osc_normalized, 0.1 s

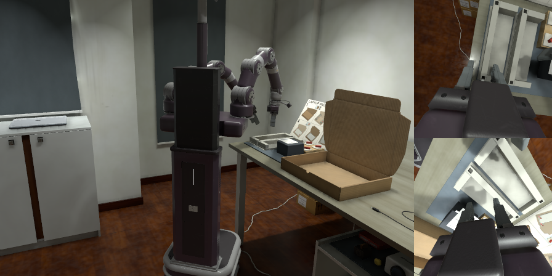R 449 -326 162, 2 6 -100, 100 6 2, 46. L 538 -203 146, 34 -41 -84, -77 -64 0, 42. Base. Camera -1689 -477 662, 93 25 -27, 27 -96 1

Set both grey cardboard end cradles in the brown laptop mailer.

[0.050, 0.005, -0.027, -0.021, 0.012, 0.221, 0.11, 0.000, 0.000, 0.000, 0.000, 0.000, 0.000, 0.11, 0.000, 0.000, 0.000]
